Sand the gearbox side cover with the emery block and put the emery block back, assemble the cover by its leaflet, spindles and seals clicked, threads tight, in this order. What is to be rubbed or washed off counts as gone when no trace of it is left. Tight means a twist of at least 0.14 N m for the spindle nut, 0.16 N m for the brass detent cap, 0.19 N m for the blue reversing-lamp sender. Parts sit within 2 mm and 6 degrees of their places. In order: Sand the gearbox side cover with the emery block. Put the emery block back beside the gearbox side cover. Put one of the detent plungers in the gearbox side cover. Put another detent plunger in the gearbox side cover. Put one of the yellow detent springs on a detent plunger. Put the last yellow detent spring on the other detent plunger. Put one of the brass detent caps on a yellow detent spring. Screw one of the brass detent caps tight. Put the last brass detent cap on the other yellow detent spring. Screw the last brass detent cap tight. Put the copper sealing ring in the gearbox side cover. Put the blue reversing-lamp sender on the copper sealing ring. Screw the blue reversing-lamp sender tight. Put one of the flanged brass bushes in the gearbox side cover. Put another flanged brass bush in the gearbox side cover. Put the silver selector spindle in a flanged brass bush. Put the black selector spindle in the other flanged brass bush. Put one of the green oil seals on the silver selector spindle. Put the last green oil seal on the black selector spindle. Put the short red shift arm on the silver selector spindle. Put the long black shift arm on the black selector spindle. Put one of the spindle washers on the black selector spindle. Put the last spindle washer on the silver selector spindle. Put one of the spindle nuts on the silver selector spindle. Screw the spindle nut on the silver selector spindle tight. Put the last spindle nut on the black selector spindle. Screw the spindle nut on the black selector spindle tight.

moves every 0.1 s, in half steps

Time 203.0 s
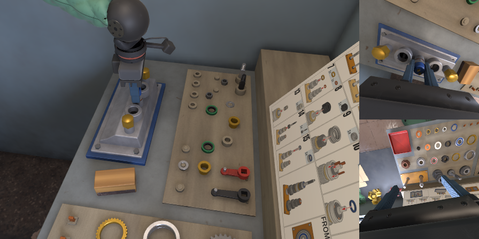C549 R477551199500600500506500600110e429512083 L474627382499600500491500400024e359547428

L500494503500522500500
hold
hold
L500494503502498499510
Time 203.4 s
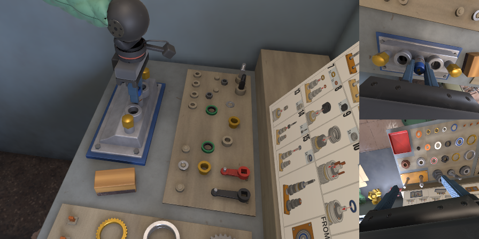C549 R477551199500600500506500600110e429512083 L474627382499600500481500402024e359548428

hold
hold
L496494498500500500500
L493494498500494500500
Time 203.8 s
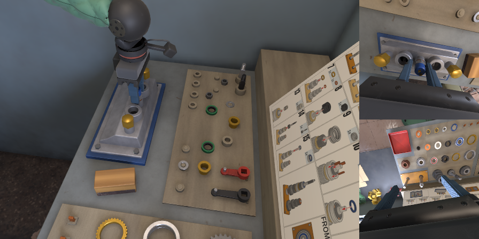C549 R477551199500600500506500600110e429512083 L475627382499600500482500402034e359548428

L494494500500456500500
L494496500500414500500
L497496500502394499500
L497498500502392499500
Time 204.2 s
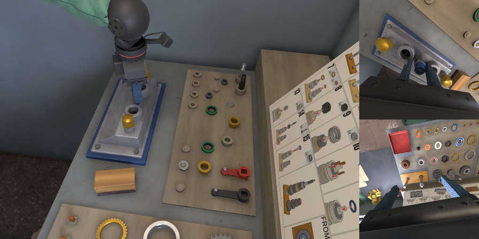C549 R477551199500600500506500600110e429512082 L474626382499600500533500406034e359547428

L496498498500392500500
L496496498500394500500
L497494500500394500500
L497494500500392500500
